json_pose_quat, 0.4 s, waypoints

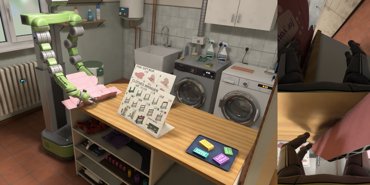R 580 -190 884, 2 78 -62, -100 0 -3, 73, tips 19 -45 147, 18 44 146, -18 44 147, -18 -44 147. L 329 -50 829, 19 -97 -12, -44 2 -90, 126, tips 19 74 146, 18 -70 148, -18 -73 147, -18 74 147. Base. Camera 1712 -1410 1739, -44 79 -43, 86 50 4
{"right": {"position": [0.580, -0.190, 0.884], "rotation": [0.318, -0.641, 0.633, 0.295], "gripper": 0.073, "thumb": [0.019, -0.045, 0.147], "index": [0.018, 0.044, 0.146], "middle": [-0.018, 0.044, 0.147], "ring": [-0.018, -0.044, 0.147]}, "left": {"position": [0.329, -0.050, 0.829], "rotation": [0.083, 0.233, -0.710, 0.659], "gripper": 0.126, "thumb": [0.019, 0.074, 0.146], "index": [0.018, -0.070, 0.148], "middle": [-0.018, -0.073, 0.147], "ring": [-0.018, 0.074, 0.147]}, "base": [0.000, 0.000, 0.000]}

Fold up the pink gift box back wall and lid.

{"right": {"position": [0.578, -0.190, 0.875], "rotation": [0.320, -0.647, 0.629, 0.290], "gripper": 0.072, "thumb": [0.019, -0.044, 0.146], "index": [0.018, 0.043, 0.148]}, "left": {"position": [0.335, -0.066, 0.864], "rotation": [0.199, 0.381, -0.673, 0.602], "thumb": [0.019, 0.073, 0.147], "index": [0.018, -0.077, 0.145], "middle": [-0.018, -0.075, 0.146]}}
